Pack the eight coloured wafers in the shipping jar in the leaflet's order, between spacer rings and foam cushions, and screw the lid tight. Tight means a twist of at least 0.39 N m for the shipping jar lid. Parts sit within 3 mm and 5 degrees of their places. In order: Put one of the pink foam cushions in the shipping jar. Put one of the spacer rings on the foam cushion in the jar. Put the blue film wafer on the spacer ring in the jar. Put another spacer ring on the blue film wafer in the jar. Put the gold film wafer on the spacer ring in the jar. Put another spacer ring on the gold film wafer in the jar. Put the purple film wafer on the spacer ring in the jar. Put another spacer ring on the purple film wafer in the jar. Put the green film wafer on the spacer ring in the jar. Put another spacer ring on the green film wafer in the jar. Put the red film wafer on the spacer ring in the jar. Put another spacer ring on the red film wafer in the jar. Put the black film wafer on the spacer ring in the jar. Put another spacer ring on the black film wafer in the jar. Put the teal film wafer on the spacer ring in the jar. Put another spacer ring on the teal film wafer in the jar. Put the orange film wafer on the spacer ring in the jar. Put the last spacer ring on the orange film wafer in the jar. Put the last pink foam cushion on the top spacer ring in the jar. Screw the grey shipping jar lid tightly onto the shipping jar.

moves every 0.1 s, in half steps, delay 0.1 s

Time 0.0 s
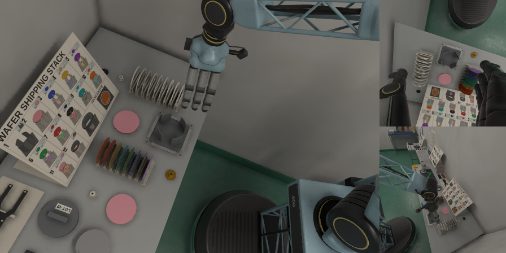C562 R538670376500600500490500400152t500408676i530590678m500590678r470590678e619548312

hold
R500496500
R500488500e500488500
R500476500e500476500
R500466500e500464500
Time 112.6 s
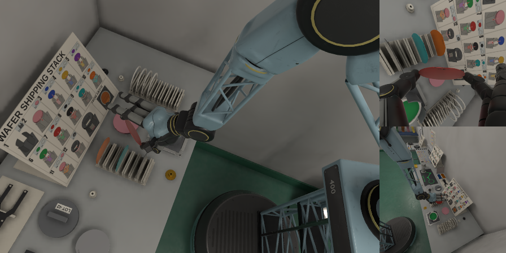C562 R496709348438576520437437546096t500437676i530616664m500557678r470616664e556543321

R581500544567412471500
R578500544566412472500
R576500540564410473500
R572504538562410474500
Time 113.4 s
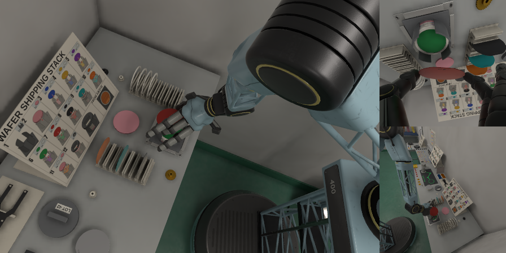C562 R525714363445582515456487411096t500437676i530616664m500557678r470616664e543552306

R516560509519472492500
R508544504509490496500
R503522501
hold
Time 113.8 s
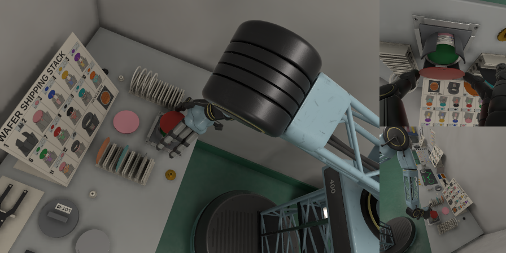C562 R528725365446583515474500403096t500437676i530616664m500557678r470616664e534567303

hold
hold
R500502500
R499506498
R499512498
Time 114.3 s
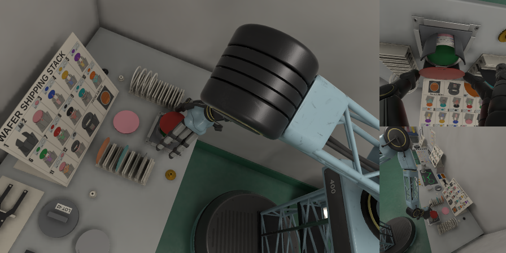C562 R528725364446583515473500404096t500437676i530616664m500557678r470616664e534569303

R500518500
R501528502499500503500
R502536499502498506500
R502542499505498518500
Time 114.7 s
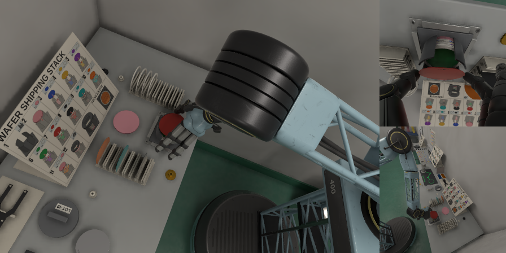C562 R528729364446583515473500404096t500437676i530616664m500557678r470616664e532573304

R503542498508500526500
R506534501507500524500
R504520499505500518500
R503508501
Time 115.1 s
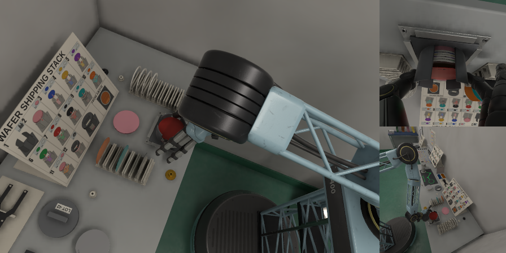C562 R528737364435574518474500404096t500437676i530616664m500557678r470616664e529588308

R502504499
hold
hold
R500498500t500502500m500497500
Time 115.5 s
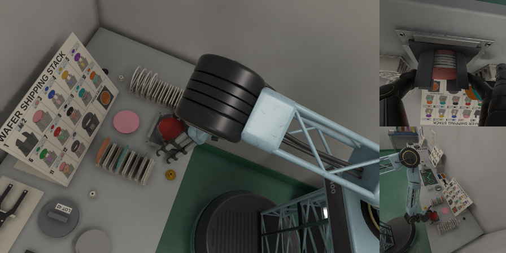C562 R528738364432571519474500404096t500437676i530616664m500557678r470616664e528591310

Rt500501500m500499500
R500498500t500499500m500501500
R500496500
R500480500t500498500m500501500
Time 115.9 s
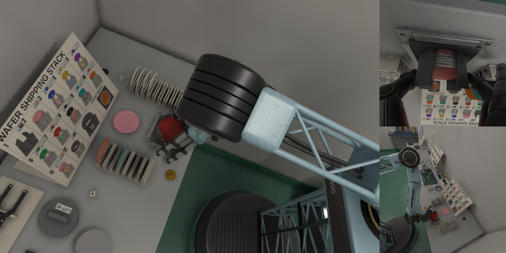C562 R528738364432571519474500404098t500436676i530616664m500558678r470616664e528591310

R500460500m500501500
R500428500498502501500t500497500i500501499m500504500r500501499
R500406500494506502500t500494500i500505496m500508500r500505496
R497400509482520505500t500495500i500507495m500508500r500507494
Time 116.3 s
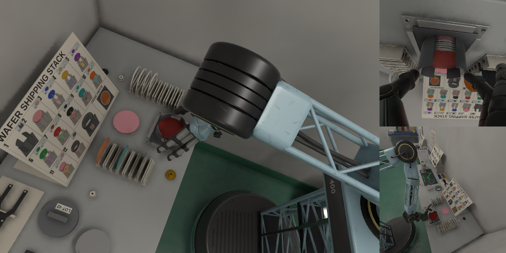C562 R528727364432571519473499404102t500434676i530616664m500560678r470616664e530583309

R494414519467536508500t500497500i500506495r500507495
R487446531449554513500i500504497r500505496
R483476538437566518500i500502498
R479492548431570520500i500503497
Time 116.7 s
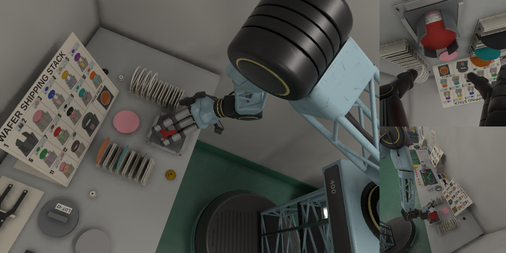C562 R526712369432571520446472421112t500431676i530622659m500566678r470624657e541560314

R477496555431570520500
R476496557433570519500
R476498560433570519500
R472498562434570521500
